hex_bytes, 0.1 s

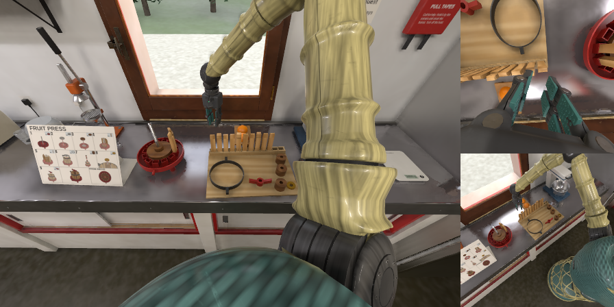R -81 510 745, 0 100 1, -93 0 36, 28. Base. Head -40 45. Camera 753, 0 71 71, 100 0 0

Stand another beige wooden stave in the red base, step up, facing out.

7666DE81F800800931BF0800800800800800
